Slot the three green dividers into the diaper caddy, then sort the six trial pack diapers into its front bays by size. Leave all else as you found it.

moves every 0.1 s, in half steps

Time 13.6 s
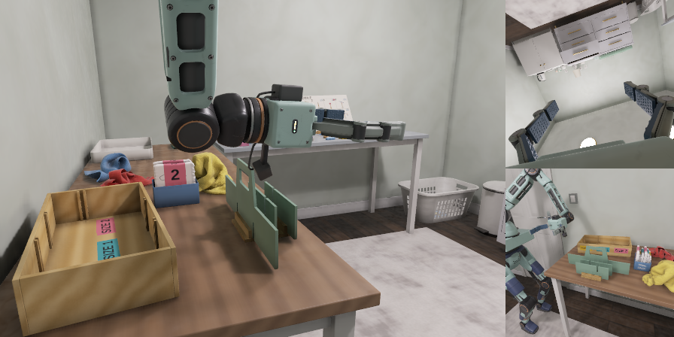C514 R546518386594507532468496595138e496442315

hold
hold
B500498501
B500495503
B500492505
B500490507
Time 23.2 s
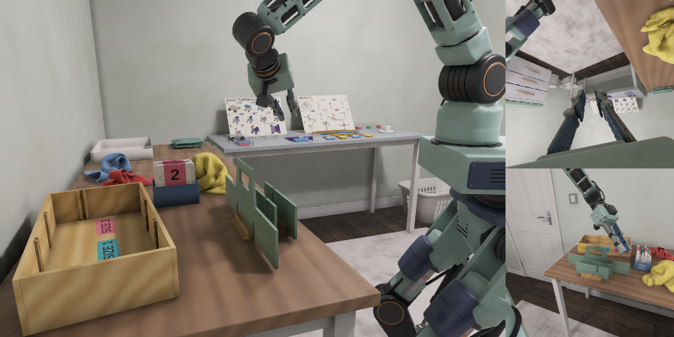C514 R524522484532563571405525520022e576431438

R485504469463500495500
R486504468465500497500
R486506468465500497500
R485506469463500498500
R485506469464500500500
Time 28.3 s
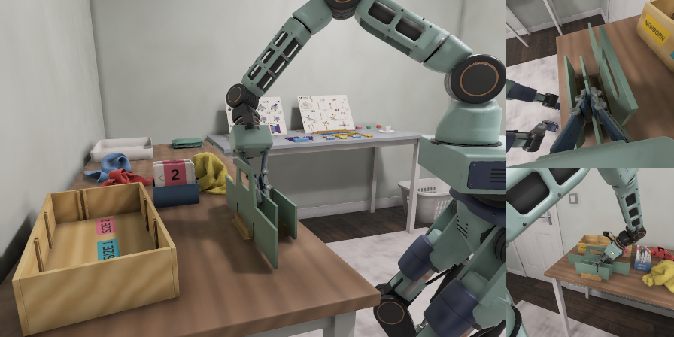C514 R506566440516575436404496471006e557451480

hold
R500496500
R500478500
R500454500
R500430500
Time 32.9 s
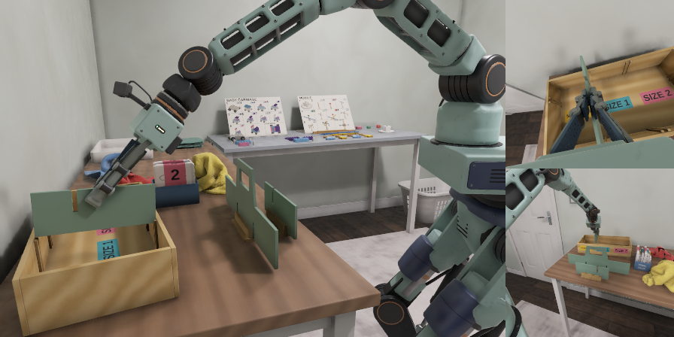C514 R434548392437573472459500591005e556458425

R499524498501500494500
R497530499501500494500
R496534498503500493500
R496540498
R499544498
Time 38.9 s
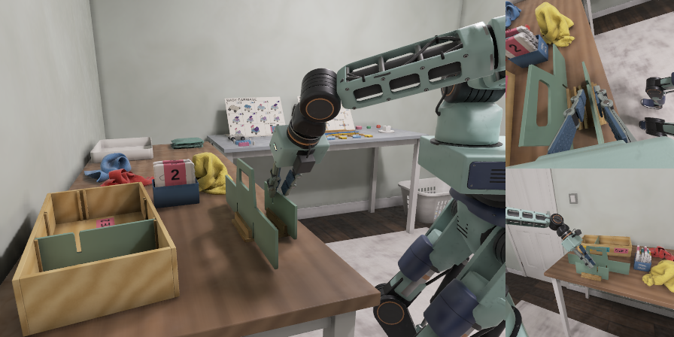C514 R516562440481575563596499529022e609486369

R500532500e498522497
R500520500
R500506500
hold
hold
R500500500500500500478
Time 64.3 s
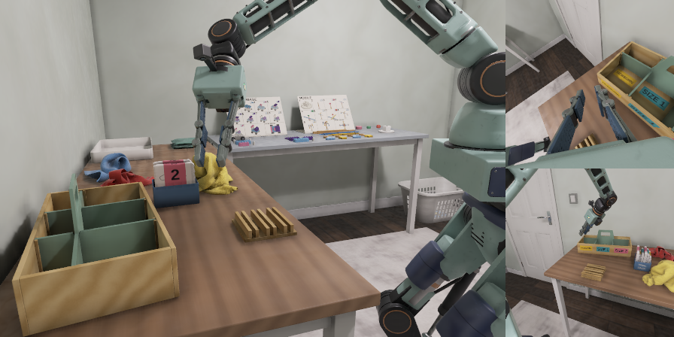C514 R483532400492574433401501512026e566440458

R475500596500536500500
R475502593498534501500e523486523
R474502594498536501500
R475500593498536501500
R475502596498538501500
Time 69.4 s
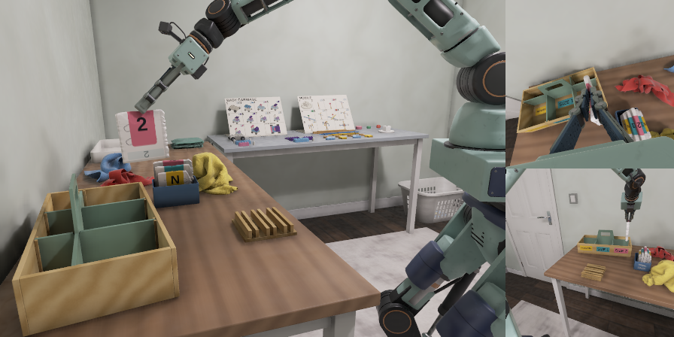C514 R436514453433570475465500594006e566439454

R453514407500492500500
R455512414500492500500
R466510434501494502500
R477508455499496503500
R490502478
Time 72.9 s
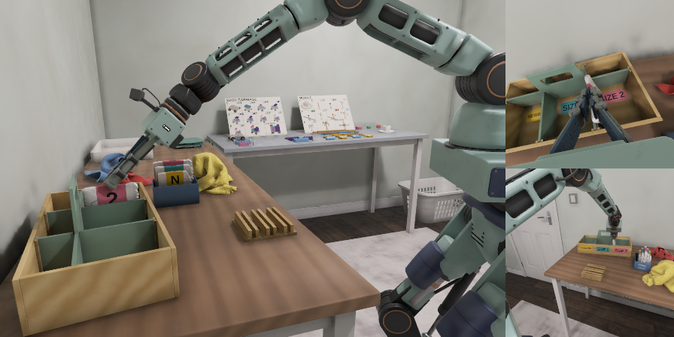C514 R427551428435570471459499591006e550460450

hold
R500500500500500500514
hold
hold
hold
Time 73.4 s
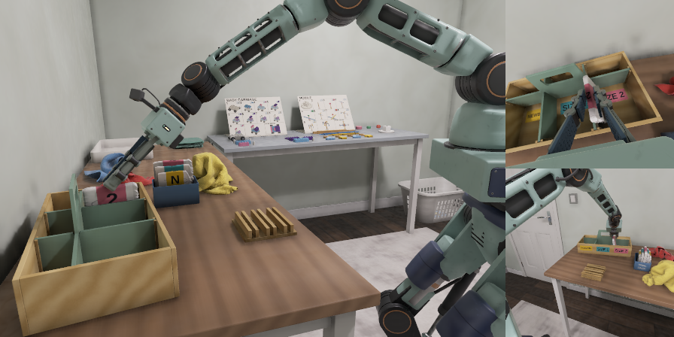C514 R427551428435570471459499591020e550460450

R500496500
R500474500
R502450506
R514440532500502500500
R529448562500504500500e530452521
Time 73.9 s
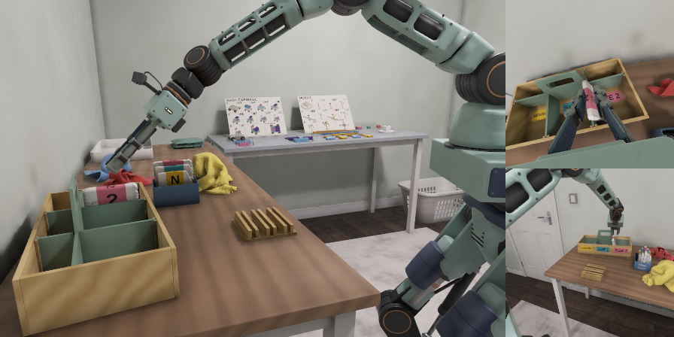C514 R429541432434570472460499592020e553455450

R537466586500506500500
R543486594499506498500
R544498596499504498500
R545496600500504500500
R546496599500506500500
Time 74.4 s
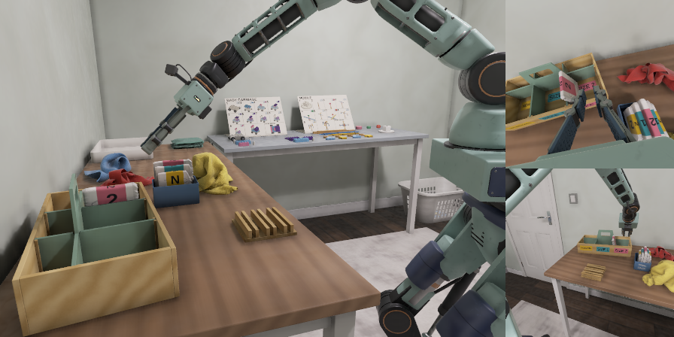C514 R441537458433570475465499594020e563445464

R547496596499506498500
R545496597499506498500
R543496598500504500500
R543498594500504500500e527492537
R541498588499506498500
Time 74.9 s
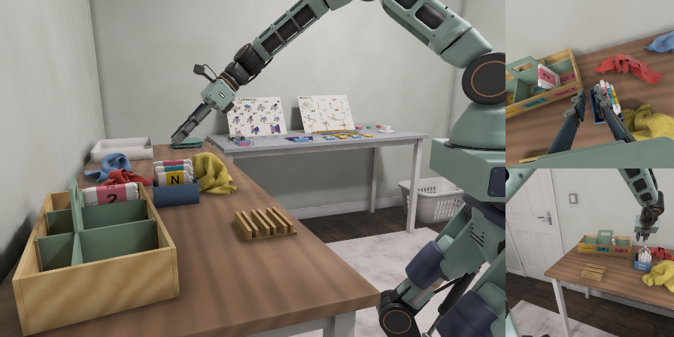C514 R453536485432570478470500595020e572441477

R531498566
R520498544500502500500
R508500523
hold
R500500500
hold
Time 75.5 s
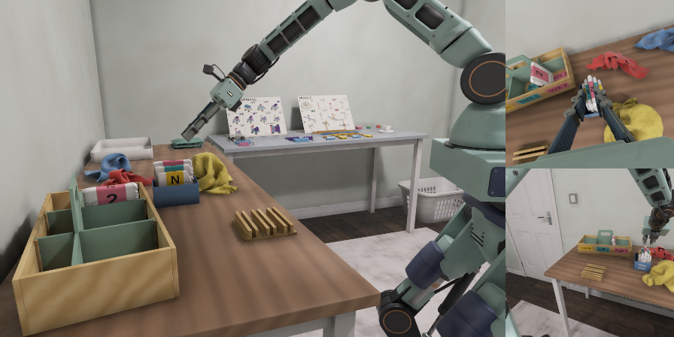C514 R457536493432570479471500596020e575441481

R497502499500500500505
R482514495
R467528490
R456540488500502500500
R453546488
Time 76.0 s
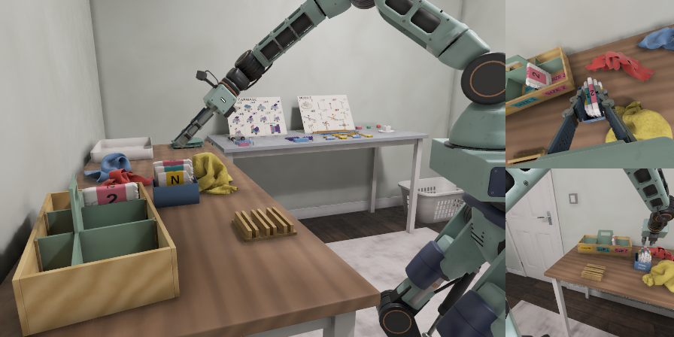C514 R452540492432570479471500596025e569446481

R468546492
R488540496
R498530501
R501524502
R502514499
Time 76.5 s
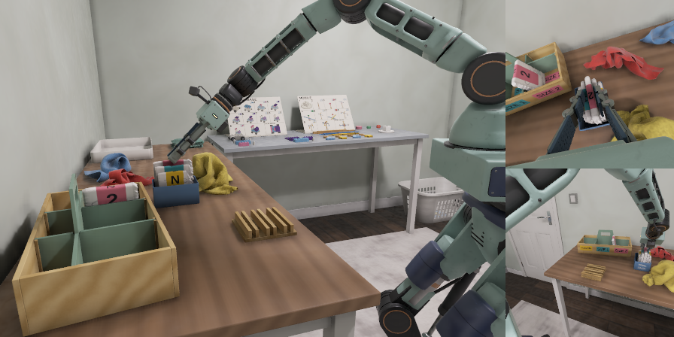C514 R446551490432570480472500596025e565454483

R500504500
hold
R500500500
R502500499502500499485
hold
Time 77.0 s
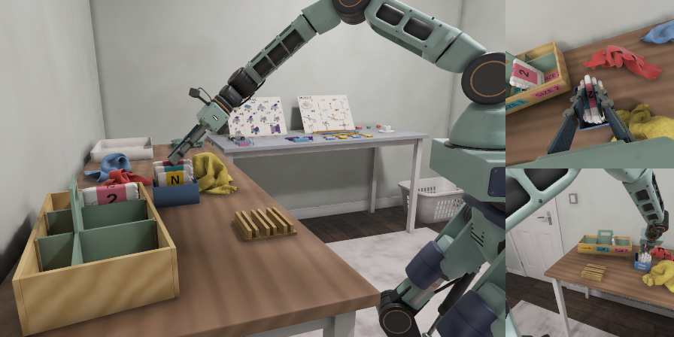C514 R447552490432570480472500596024e565454483

R500500500500500500500
hold
R500500500500500500497
hold
R500496500
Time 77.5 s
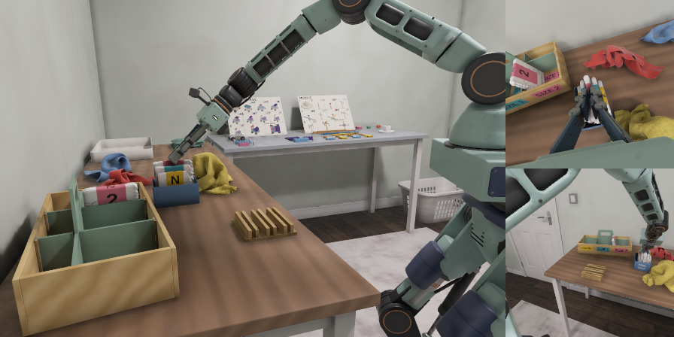C514 R447552490432570480472500596006e565454483

R500480500
R500458500
R499438498
R500424500
R500406500
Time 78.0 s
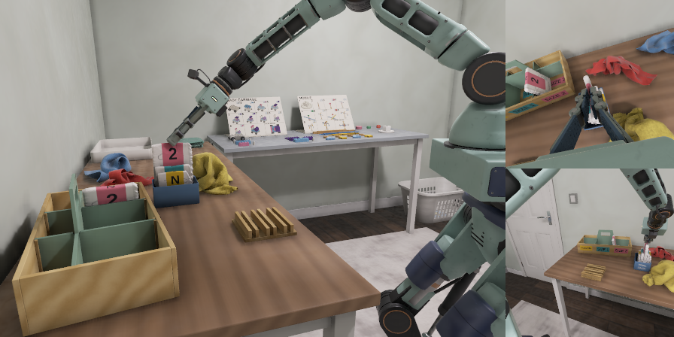C514 R446539490432570480472500596006e567447479

R499396496
R491396479500498500500
R481412457500496500500
R466446431500496500500
R458478411500494500500
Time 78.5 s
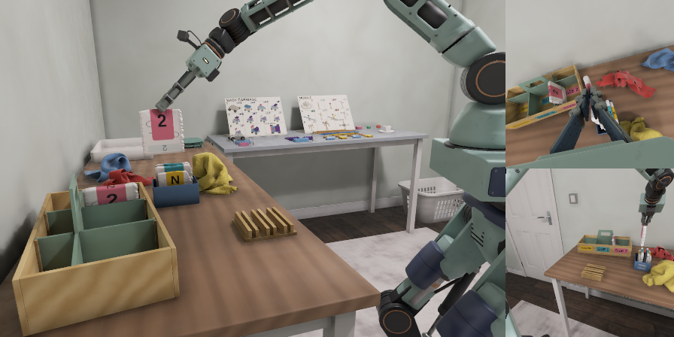C514 R442515479432570478469500595006e570440469

R454500398500492500500e469514453
R454508398501492502500
R454510398501492502500
R454508401501494502500
R456508404500494500500
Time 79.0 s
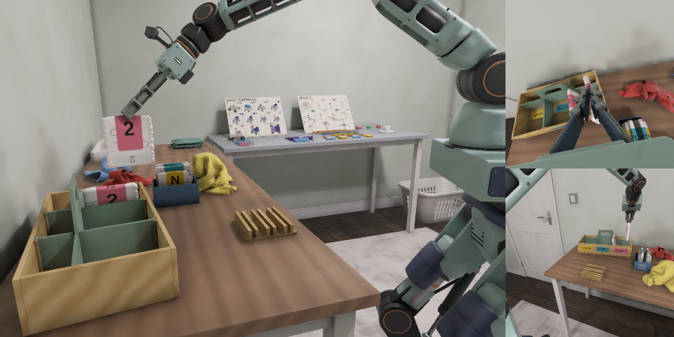C514 R429517451434571474463499593006e561445456

R459508409501494502500
R469508427501494502500
R480504451
R490500478
hold
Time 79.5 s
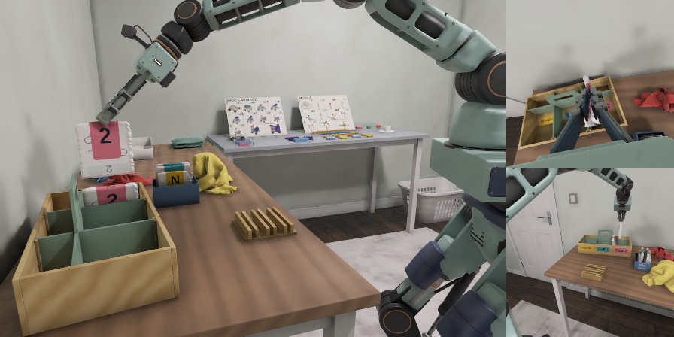C514 R423518437435571473460498591006e555452448

hold
R500500500
hold
hold
hold
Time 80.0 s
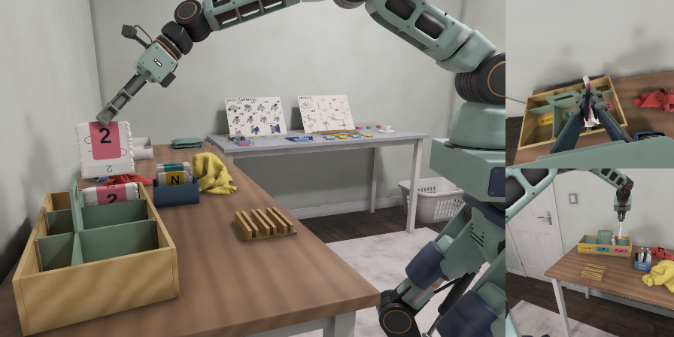C514 R423518437435570472460498591006e555452449

hold
hold
hold
R500524500
R500552500
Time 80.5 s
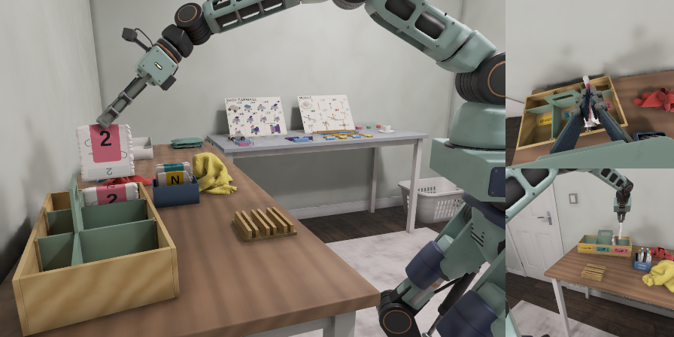C514 R423522437435570473460498591006e555452449

R500576500
R501586502
R502586503498500501500
R501580502
R501566502
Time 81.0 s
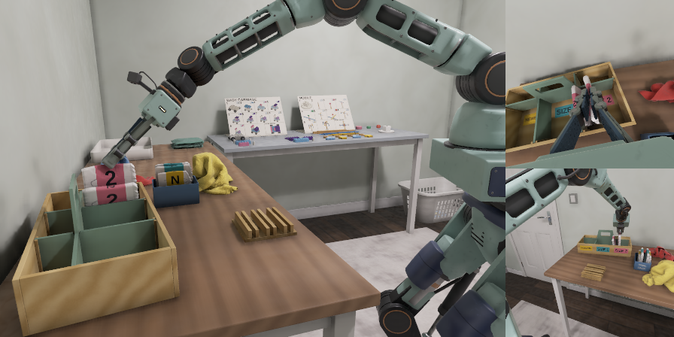C514 R423542437434570472460499591006e551460453

R501548497
R503532493
R505524489e496506493
R507514481
R507506478
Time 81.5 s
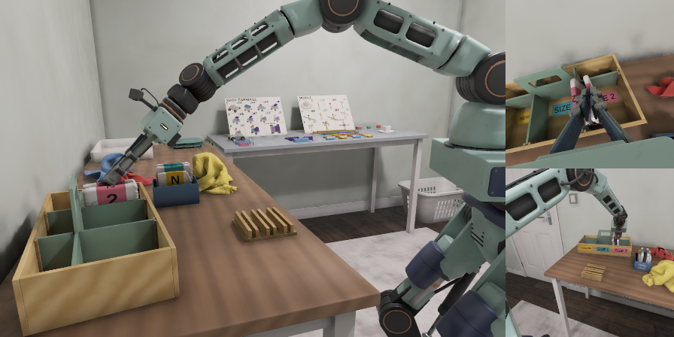C514 R424551434434570472460499591006e549463453

R504500485
hold
hold
hold
R500500500500498500511
hold
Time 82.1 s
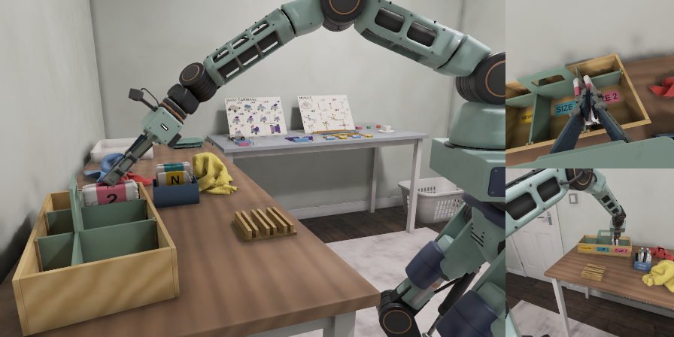C514 R425551433435570472459499591008e549462452

R501500502500500500500
R500500500
hold
hold
R500488500
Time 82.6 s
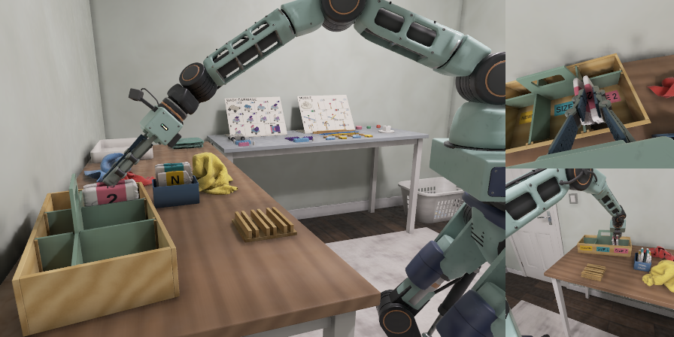C514 R425551433435570472459499591017e549462453

R501462502
R509444518
R521444546500502500500
R534462573500504500500
R542482589499506498500
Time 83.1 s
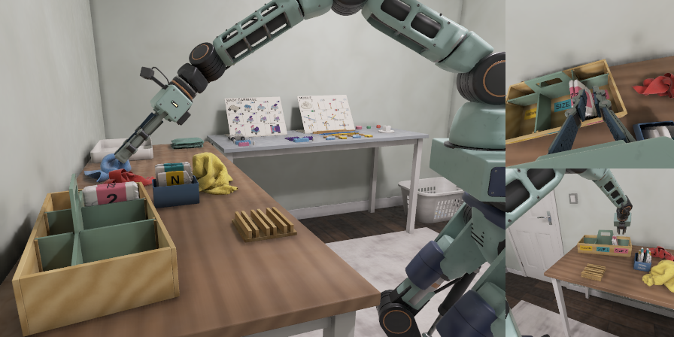C514 R430539444434570473461498592017e555453456

R546498594499506498500
R547502596
R547502596500504500500e533482553
R546502599499504498500
R547502596499504498500
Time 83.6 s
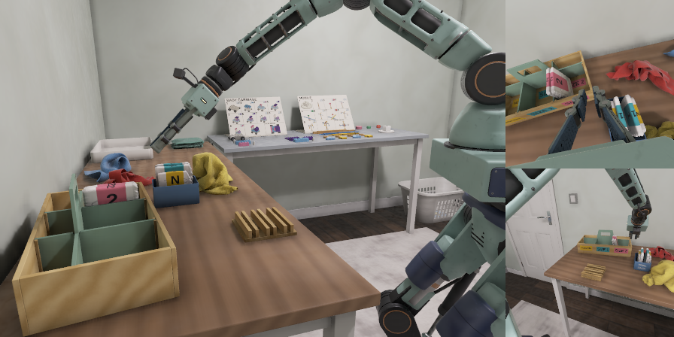C514 R441539468433570475465499594017e564447472

R547502596499506498500
R546502594500506500500
R542500589500504500500
R536502577499504498500
R528502556
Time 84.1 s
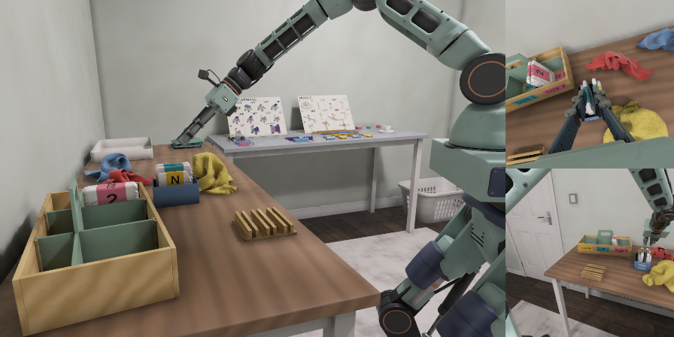C514 R454539494432570478470500595017e573445484

R515502531
R506500513
hold
hold
hold
R482514495500502500503
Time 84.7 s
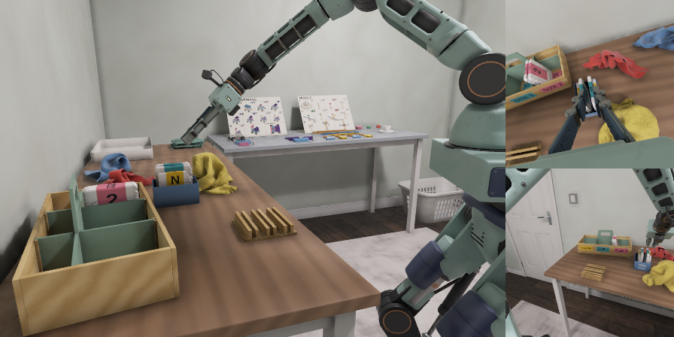C514 R455539497432570478470500595017e574446486

R465528490
R454542485
R455546487501502502500
R471544493
R488540496
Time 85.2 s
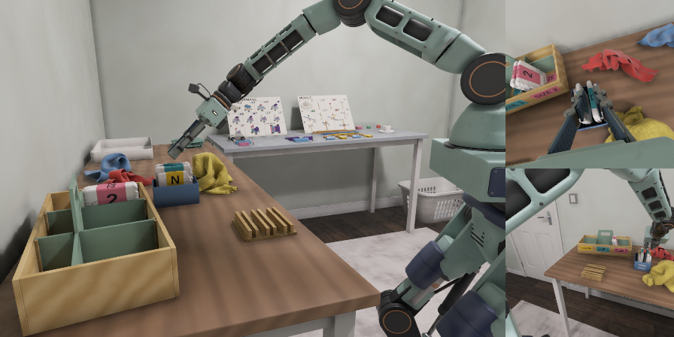C514 R446549494432570479471500596020e565456486

R498530501
R500524500
R500514500
hold
hold
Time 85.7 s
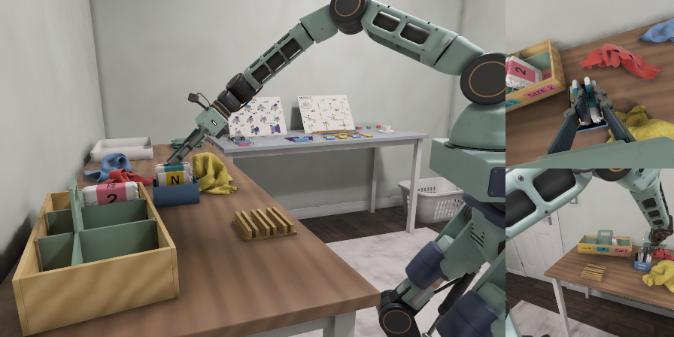C514 R445555494431570479471500596020e564459488

hold
R502500499500500500489
hold
hold
hold
R498500501500500500497
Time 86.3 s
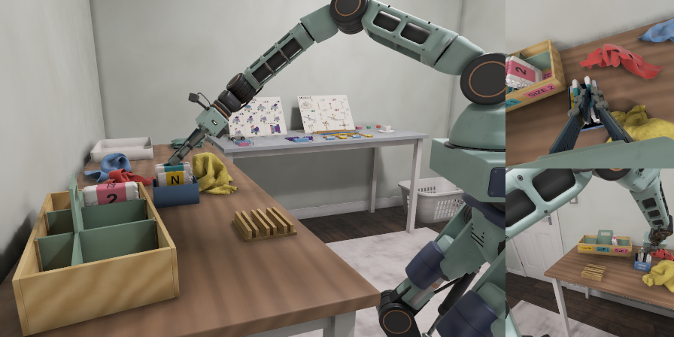C514 R445555494431570479471500596009e564459488

hold
R500498500
R502480499
R500460500e502474477
R500438500e503464469
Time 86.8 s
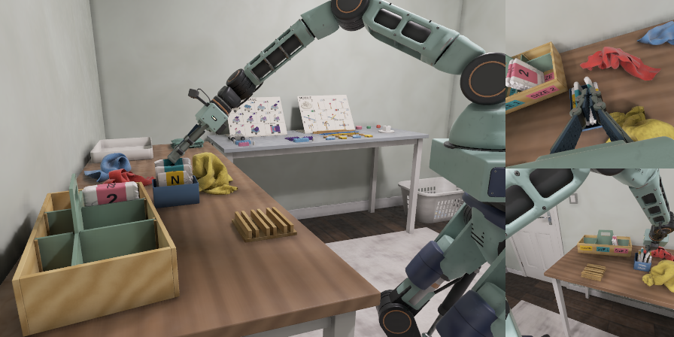C514 R445551494431570479471500596003e565456486

R499424498e512462471
R500408500e516458470
R501398494e517456467
R500398478e518454462
R497408459499498498500e516460458
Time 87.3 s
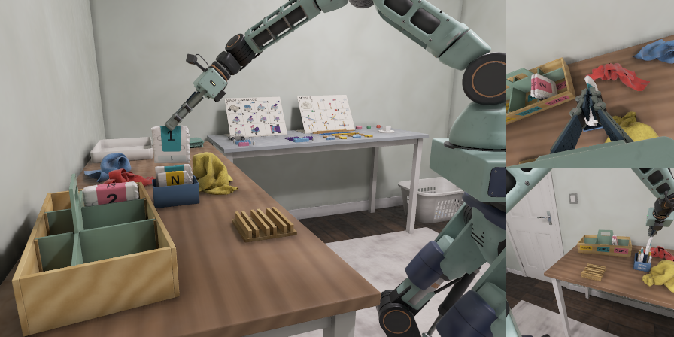C514 R445529493431570480471500596003e569444477

R493438428
R491472403500496500500
R493498392
R493504392500496500500
R492504390500494500500
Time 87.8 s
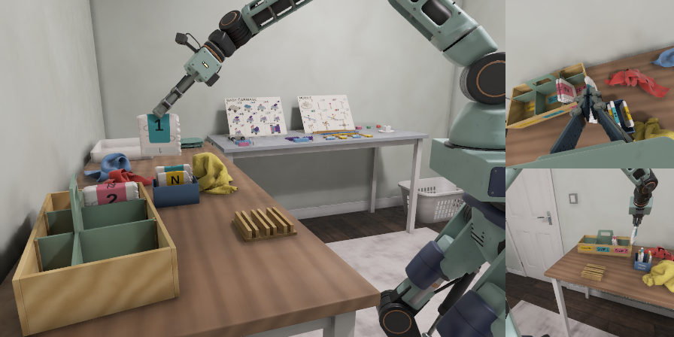C514 R443518467432570477468500595003e571437464

R491506388500494500500
R491506388500496500500
R493506392500496500500
R492504390500494500500
R493504392
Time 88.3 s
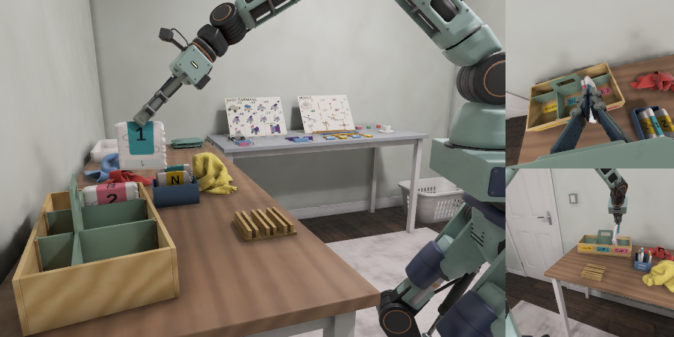C514 R441520437434570474464500593003e569436452

R492504390500496500500
R494506389500496500500
R491506393498496501500
R493504402498496501500
R494504422500496500500
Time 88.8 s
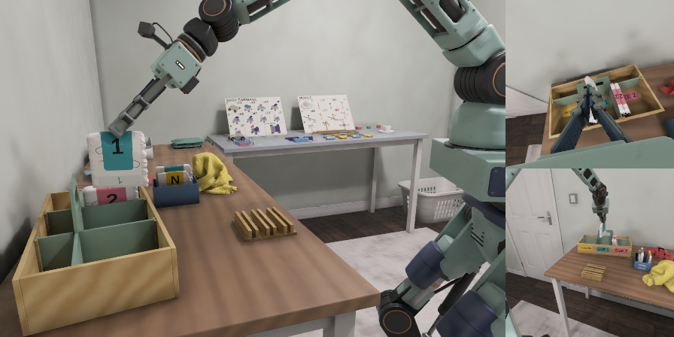C514 R439521408435570472460500592003e566438437

R497502449
R500500474
hold
hold
hold
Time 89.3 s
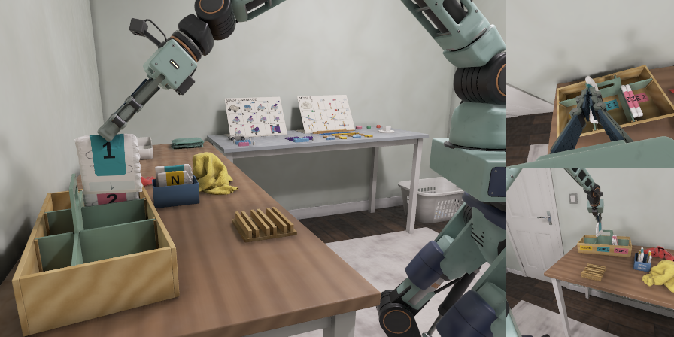C514 R439521401435570472460500592003e566439433

hold
hold
hold
hold
hold
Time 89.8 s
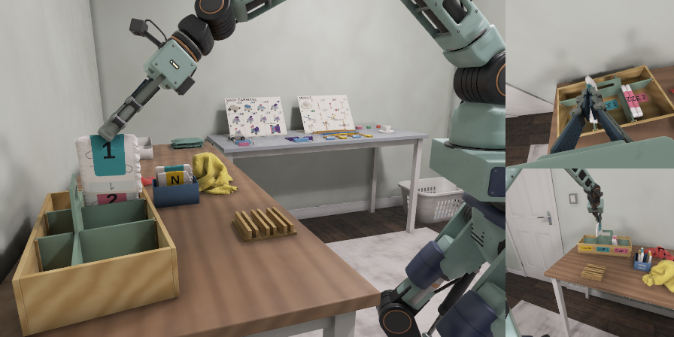C514 R439521401435570471460500591003e566439433

hold
hold
hold
R495522511
R492544517500498500500
